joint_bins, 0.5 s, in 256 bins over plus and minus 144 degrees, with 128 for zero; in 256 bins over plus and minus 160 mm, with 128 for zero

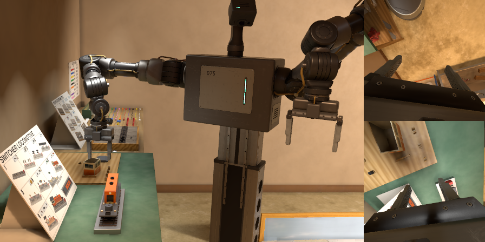R joints 103 81 -120 132 -76 -9 117, 312 -461 130, 0 1 -100, -39 92 0, 70. L joints -30 140 31 120 -58 30 155, 440 367 349, 0 0 -100, 0 100 0, 110. Torso joints 806. Base. Camera 1477 489 605, -88 -44 -21, -45 89 4

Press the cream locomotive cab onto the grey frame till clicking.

124 145 134 122 125 128 110 161 128 128 128 128 128 128 128 255 128 128 128 128
